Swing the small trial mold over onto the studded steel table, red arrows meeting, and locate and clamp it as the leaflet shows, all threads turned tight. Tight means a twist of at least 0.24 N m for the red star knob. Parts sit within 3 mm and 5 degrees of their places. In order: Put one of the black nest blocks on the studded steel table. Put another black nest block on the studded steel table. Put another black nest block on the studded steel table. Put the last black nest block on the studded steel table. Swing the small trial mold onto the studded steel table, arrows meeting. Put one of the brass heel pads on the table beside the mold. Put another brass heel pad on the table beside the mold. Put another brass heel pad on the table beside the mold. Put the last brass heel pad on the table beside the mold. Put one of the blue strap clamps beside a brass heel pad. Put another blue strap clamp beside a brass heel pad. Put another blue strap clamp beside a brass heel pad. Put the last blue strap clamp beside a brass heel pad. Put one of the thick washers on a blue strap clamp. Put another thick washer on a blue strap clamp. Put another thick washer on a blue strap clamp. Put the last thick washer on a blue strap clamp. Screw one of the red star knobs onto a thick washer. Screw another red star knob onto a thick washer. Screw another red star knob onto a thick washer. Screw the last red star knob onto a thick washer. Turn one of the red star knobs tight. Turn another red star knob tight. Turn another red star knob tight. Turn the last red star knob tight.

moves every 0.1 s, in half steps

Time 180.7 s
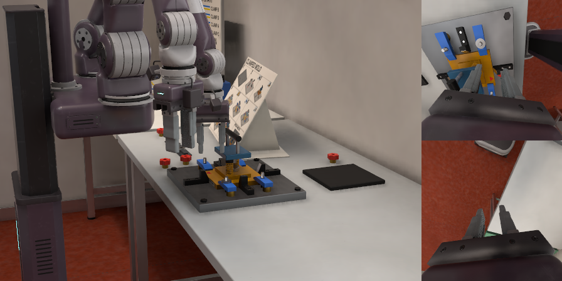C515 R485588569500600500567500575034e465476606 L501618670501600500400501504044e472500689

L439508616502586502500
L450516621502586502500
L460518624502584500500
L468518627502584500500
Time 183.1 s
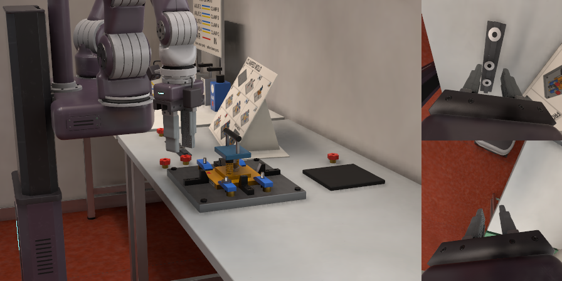C515 R485588569500600500567500575034e465476606 L474636788500600500596500528044e461512771

L490534499
L492536499
L496530500
L498522500
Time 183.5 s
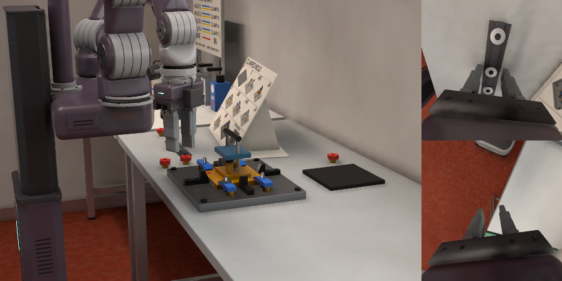C515 R485588569500600500567500575034e465476606 L473643788500600500596500528044e462518773

L498514498
L498506500
hold
hold
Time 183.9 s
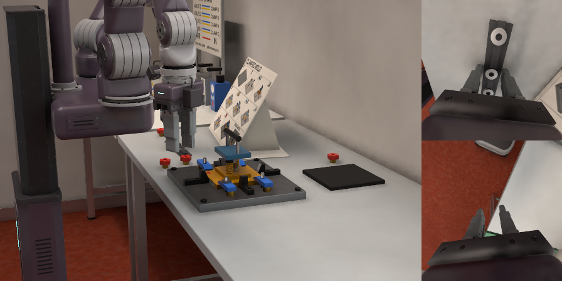C515 R485588569500600500567500575034e465476606 L473645787500600501596500528044e462520774

L498498500500500500460
L500498500500500500460
L500498500500500500460
L500500500500500500490
L498500500500500500490
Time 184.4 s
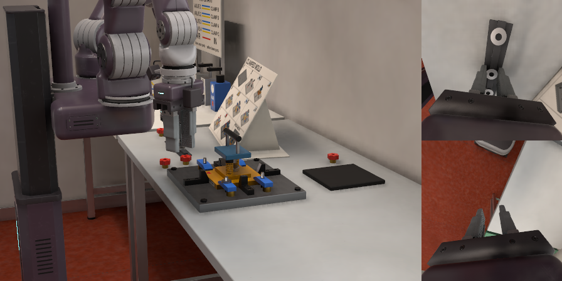C515 R485588569500600500567500575034e465476606 L473645788500600501596500528025e462520774

L498498500500500500490
hold
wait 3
L500470498
L505440492
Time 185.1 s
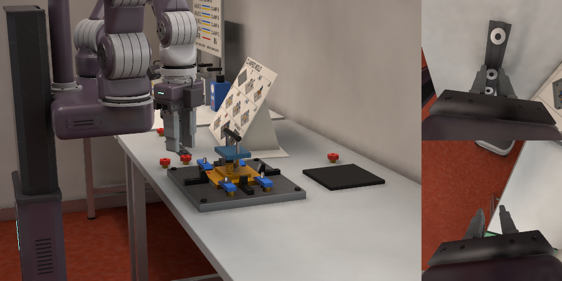C515 R485588569500600500567500575034e465476606 L473643788500600501596500528025e462518773

L520426466
L537432436
L554452413
L564470400
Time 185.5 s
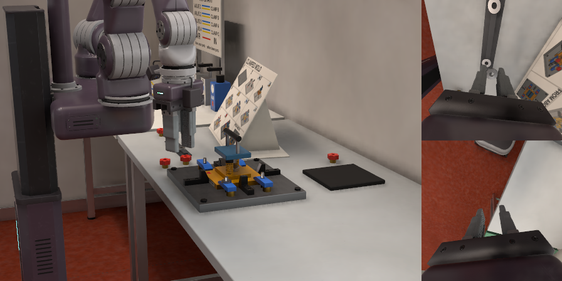C515 R485588569500600500567500575034e465476606 L482629773500600502596500528025e465506761

L566480395496498500500
L566482393
L566482395
L566482393
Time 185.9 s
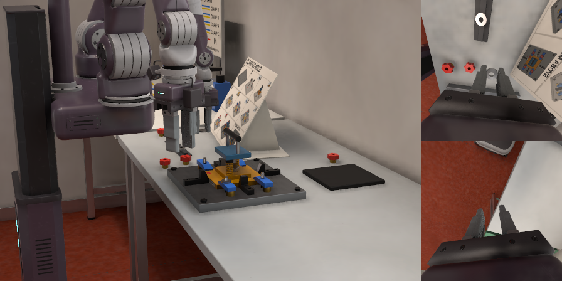C515 R485588569500600500567500575034e465476606 L497625751499600501596500529025e473503744

L567482391
L566480393
L564482395
L566484395496498500500
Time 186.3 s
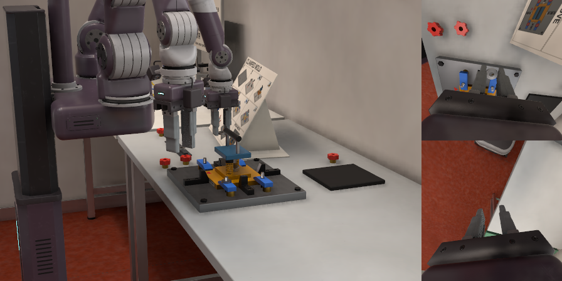C515 R485588569500600500567500575034e465476606 L509621731500600502596500529025e479502727

L564490397
L557498406
L540520434
L520538464
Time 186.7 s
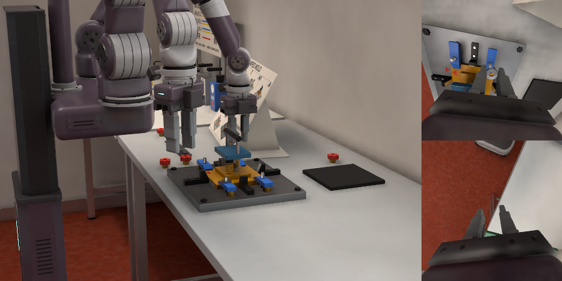C515 R485588568500600500567500575034e465476606 L521623711499600501596501529025e484507716

L508530487
hold
hold
hold
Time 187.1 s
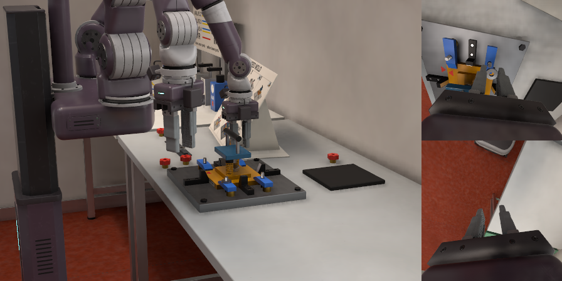C515 R485588569500600500567500575034e465476606 L522626710500600500596500530025e486510715

hold
L496504502
L496508504
L494510503
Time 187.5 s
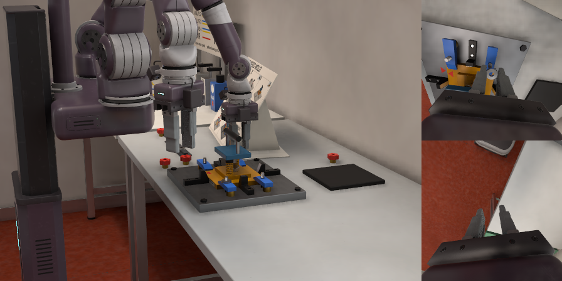C515 R485588569500600500567500575034e465476606 L522627710500600500596500530025e486511715

L494508503
L494508503
L494508503
L494510503
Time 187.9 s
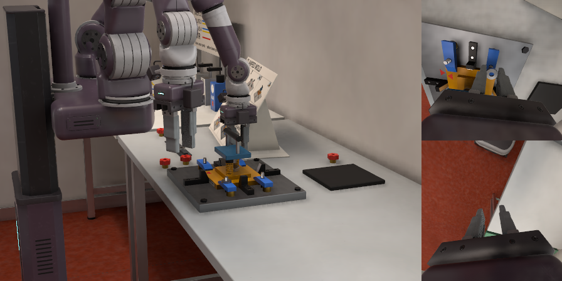C515 R485588569500600500567500575034e465476606 L521629711500600500596500530025e486512715

L494510503
L496508502
L496508502
L498510502
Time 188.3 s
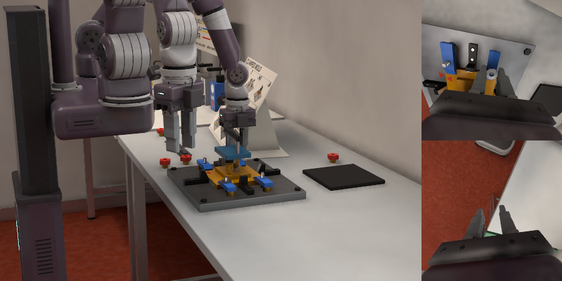C515 R485588569500600500567500575034e465476606 L520632711500600500596500530025e487513715

L498510502
L498508502
L498508500
L498508500
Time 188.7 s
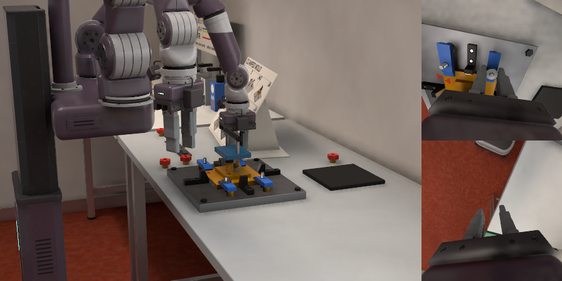C515 R485588569500600500567500575034e465476606 L520634711500600500596500530025e488515715

L498508502
L498506502
hold
hold
hold
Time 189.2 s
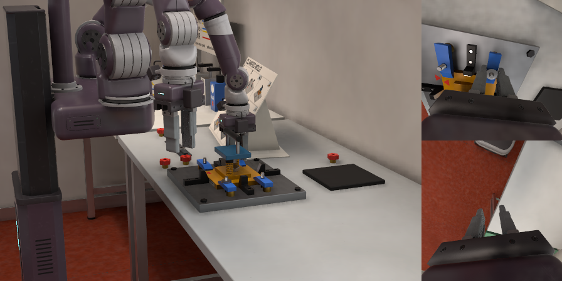C515 R485588569500600500567500575034e465476606 L520635711500600500596500530025e488516715

L498498502500500500511
hold
hold
hold
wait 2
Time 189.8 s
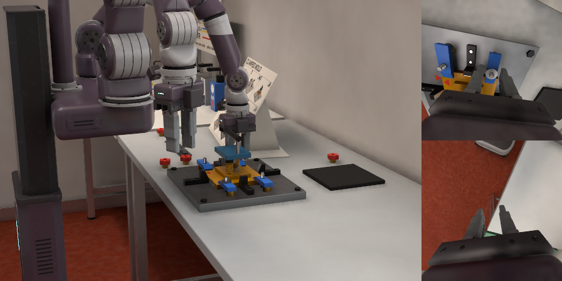C515 R485588569500600500567500575034e465476606 L520635711500600500596500530036e488516715

L498484502
L495456506
L485442523500500498500
L466452555
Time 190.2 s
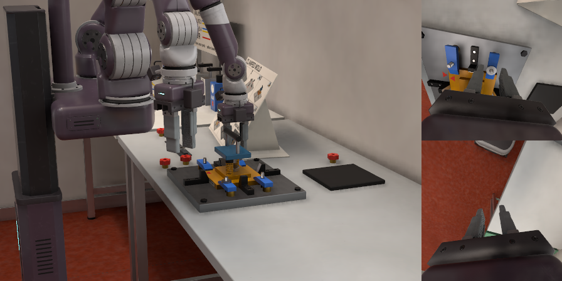C515 R485588569500600500567500575034e465476606 L518627714501600500596499529036e485510716

L450472585500500500508
L440494602
L436508607
L436512607
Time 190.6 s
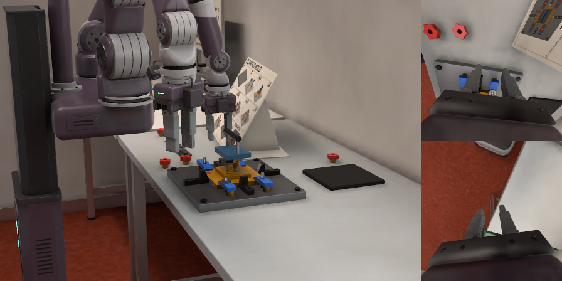C515 R485588569500600500567500575034e465476606 L508625733501600499596499529044e480505730

L436512605502502500500
L434512607
L434512607
L435514609
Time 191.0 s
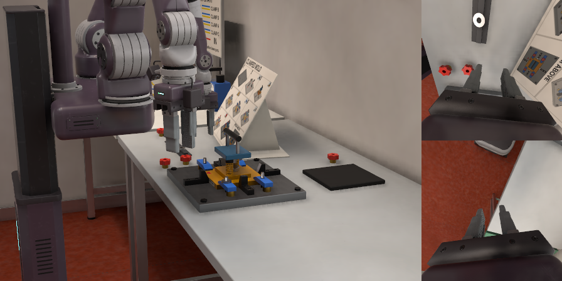C515 R485588569500600500567500575034e465476606 L493628758501600499596499529044e474505746

L433514609
L434514607
L434512607504502502500
L436512607
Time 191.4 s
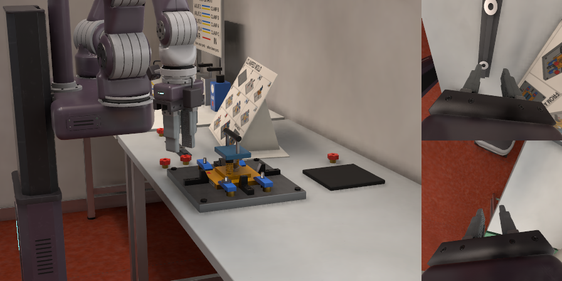C515 R485588569500600500567500575034e465476606 L480631781501600499596499528044e464508763

L436514605
L438514602
L446510590
L456508572
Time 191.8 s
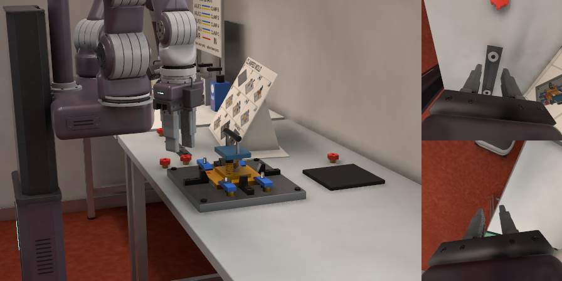C515 R485588569500600500567500575034e465476606 L469634799501600499596499528044e454513776

L470506549
L485502523
hold
hold
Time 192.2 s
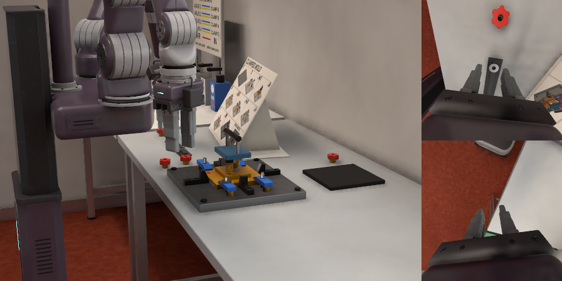C515 R485588569500600500567500575034e465476606 L465634805500600500596500528044e451514779

hold
hold
L506516497
L515532494
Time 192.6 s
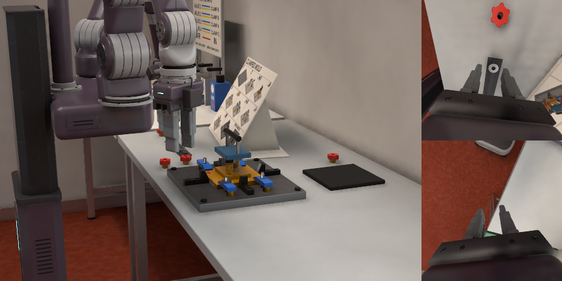C515 R485588569500600500567500575034e465476606 L466637805500600500596500528044e452515779

L513540495
L504536498
L498530500
L498520500
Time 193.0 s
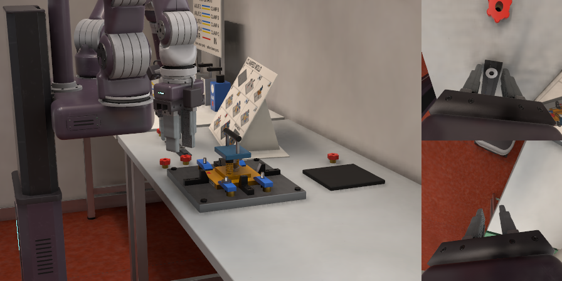C515 R485588569500600500567500575034e465476606 L467644805500600500596500528044e454522781

hold
hold
hold
L498500498500502500460
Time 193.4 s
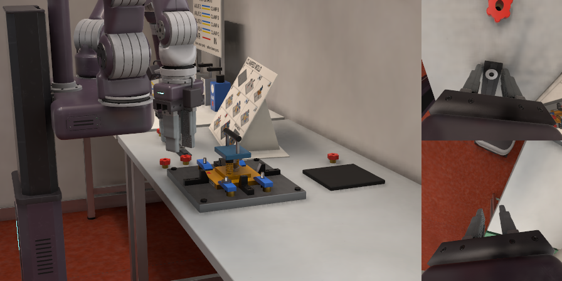C515 R485588569500600500567500575034e465476606 L468645805500600500596500528044e455523782

L498500498500502500460
L500498500500500500460
L500498500500500500490
L500498500500500500490
L498498500500500500490
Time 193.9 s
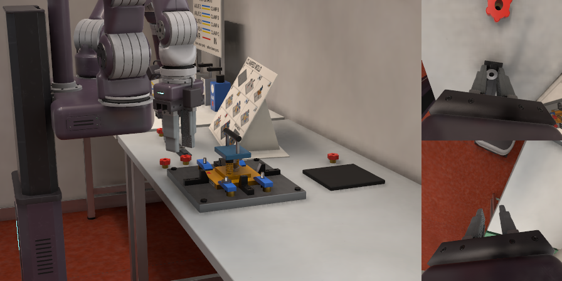C515 R485588569500600500567500575034e465476606 L468645805500600500596500527025e455523782

L498498500
hold
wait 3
L500468498
L503438490
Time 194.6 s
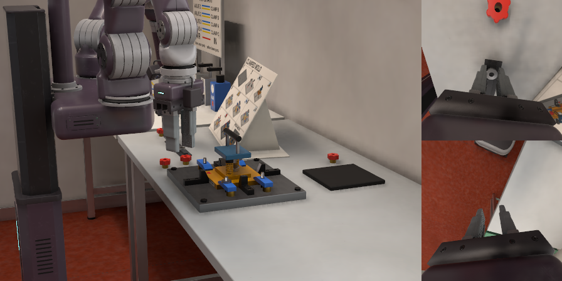C515 R485588569500600500567500575034e465476606 L468640805500600501596500527025e454521781

L510428461498500500500
L518434428
L527454400498498500500
L533472385
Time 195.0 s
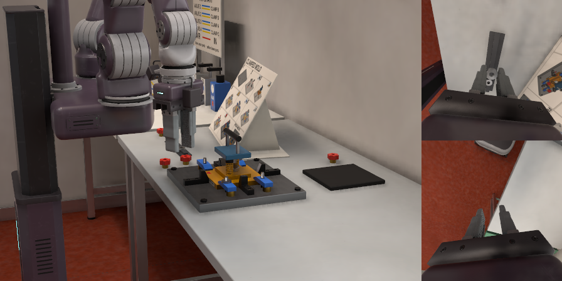C515 R485588569500600500567500575034e465476606 L471629791500600501596500528025e456508770

L534482381
L534484379
L534484377
L534484377
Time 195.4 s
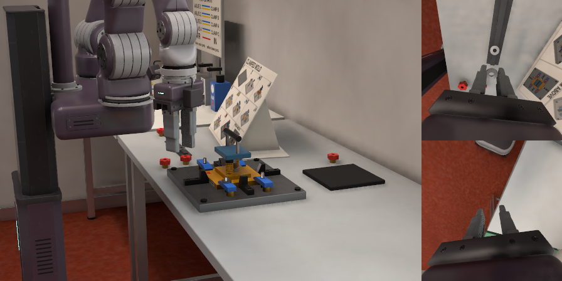C515 R485588569500600500567500575034e465476606 L480626762500600501596500528025e464502755

L532484377498498500500
L534482379
L534482379
L534484377
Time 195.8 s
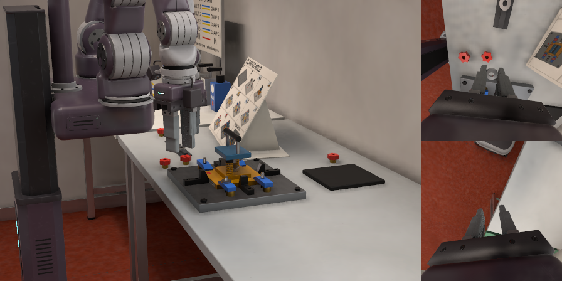C515 R485588569500600500567500575034e465476606 L487622737500600502596499529025e470498735

L534484377496500500500
L534486379
L534492381496498500500
L530502393
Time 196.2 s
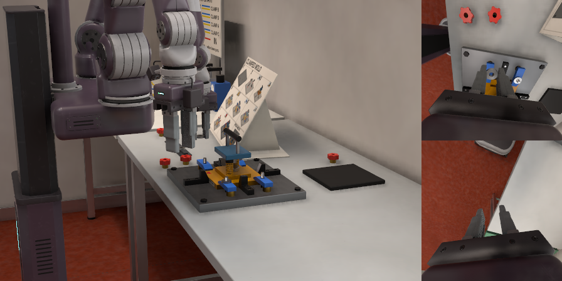C515 R485588569500600500567500575034e465476606 L494620712500600501595499530025e472497716

L521524424
L511540459
L504530484
hold
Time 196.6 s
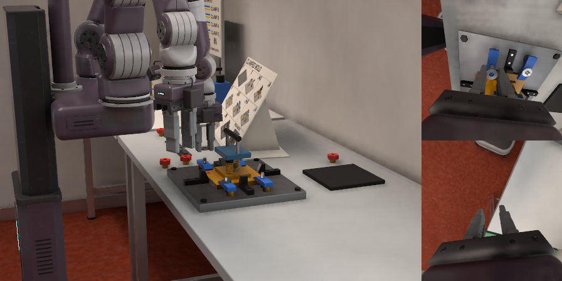C515 R485588569500600500567500575034e465476606 L497626703500600500595500530025e476503709

hold
hold
hold
L498504502
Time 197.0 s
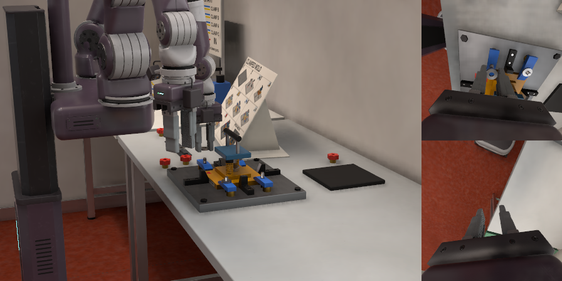C515 R485588569500600500567500575034e465476606 L496626703500600500595500530025e476503709

L498510502
L500510500
L500510500
L498510500
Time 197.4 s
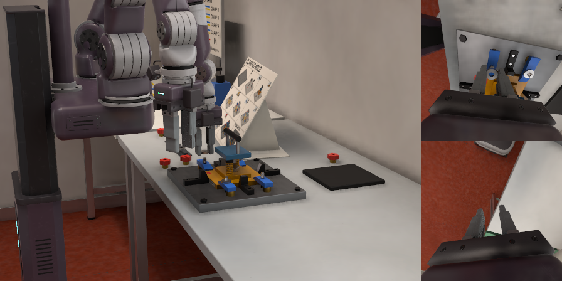C515 R485588569500600500567500575034e465476606 L496629703500600500595500530025e478505708

L498510500
L498510502
L498510502
L498510502
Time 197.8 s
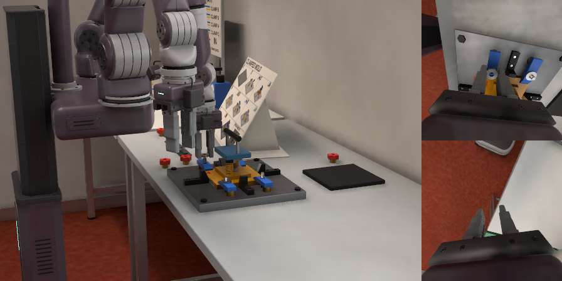C515 R485588569500600500567500575034e465476606 L496631703500600500595500530025e479507708

L498510502
L498510502
L500508500
L498510502
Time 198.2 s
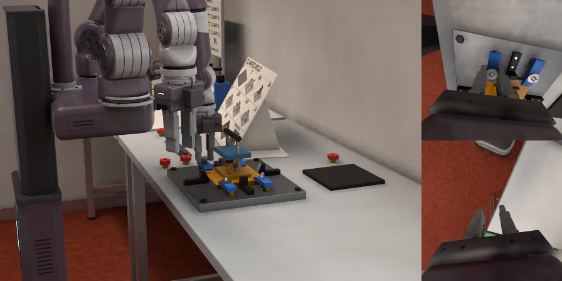C515 R485588569500600500567500575034e465476606 L497634703500600500595500530025e480509708

L498510502
L498508502
L498508502
hold
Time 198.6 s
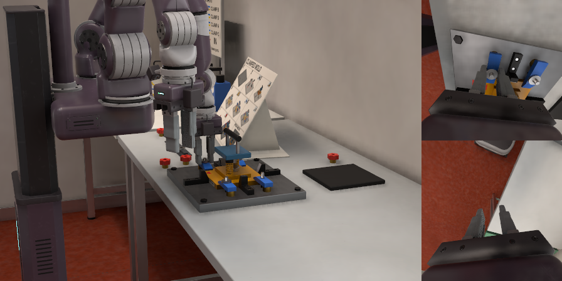C515 R485588569500600500567500575034e465476606 L497635703501600500595499530025e481510707

hold
hold
L500500502500500500500
hold
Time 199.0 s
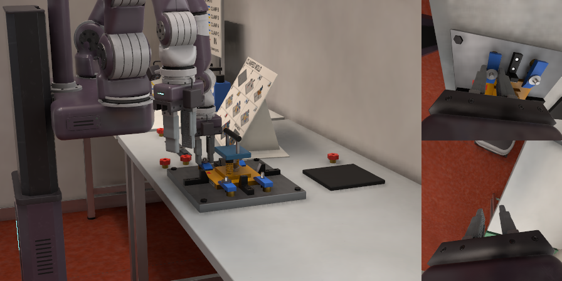C515 R485588569500600500567500575034e465476606 L497635703501600500595499530025e481510707

hold
hold
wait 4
L498500502500500500511
hold
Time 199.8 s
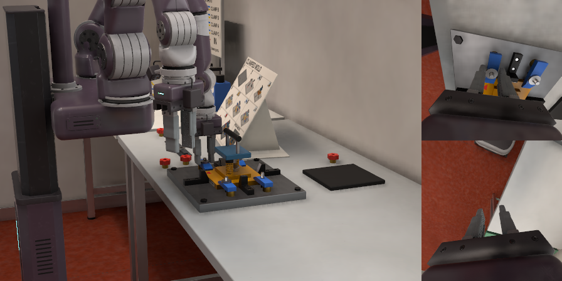C515 R485588569500600500567500575034e465476606 L496635703501600500595499530036e481510707

L498502502
hold
hold
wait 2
L498476504500500502500
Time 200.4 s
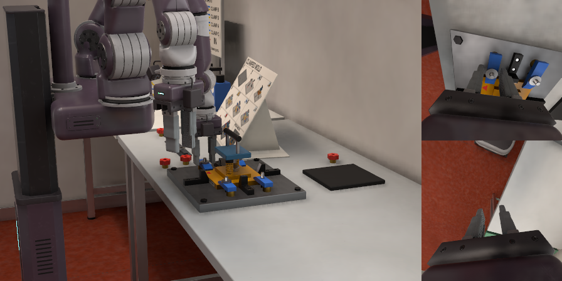C515 R485588569500600500567500575034e465476606 L496636703501600500595499530036e481511707

L497446510
L487446541
L473466581500500502508
L465490611
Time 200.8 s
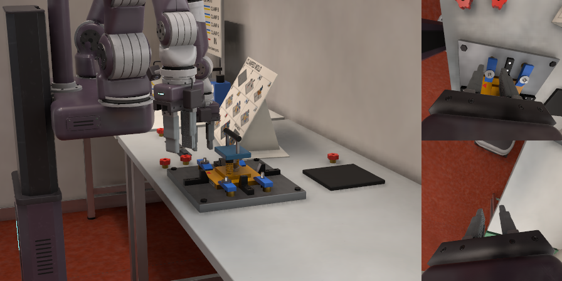C515 R485588568500600500567500575034e465476606 L494626712500600500595500530036e476502715

L462510623500502500500
L460518626
L460518624
Re500498500 L460520624502502500500e479518600
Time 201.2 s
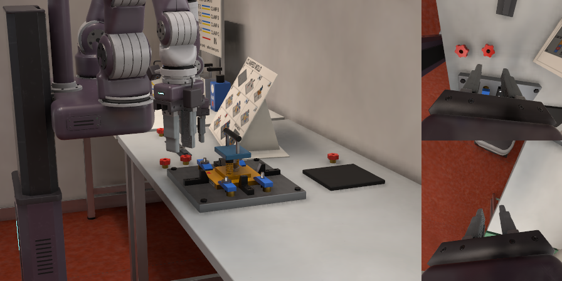C515 R485588569500600500567500575034e465476606 L487629737500600499596500529044e474504735

L458522624
L458520624
L463518619
L469514601
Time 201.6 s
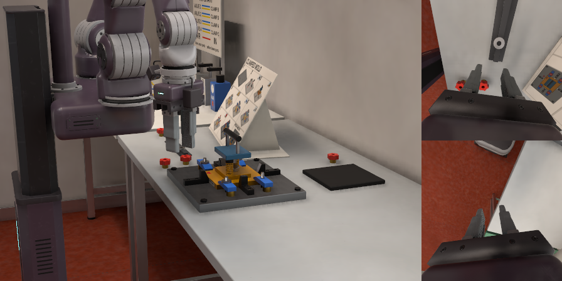C515 R485588569500600500567500575034e465476606 L479633763500600499596501528044e468508756

L475510580502500500500
L483506546
L490502519
hold
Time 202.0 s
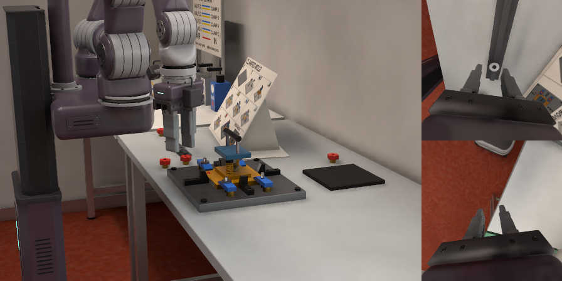C515 R485588569500600500567500575034e465476606 L475635774500600499596501528044e464510763

hold
L506516501
L510532501500502500500
L508538499
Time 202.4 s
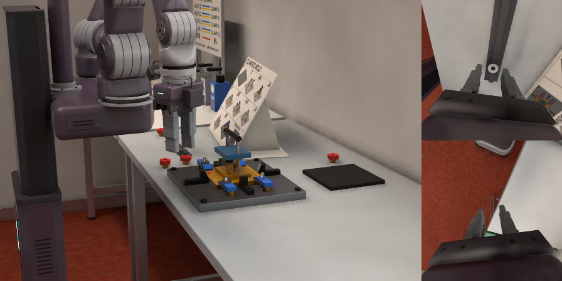C515 R485588569500600500567500575034e465476606 L476637774499600500596501528044e466513764

L504534500
L502526500502500498500
L498518500
hold
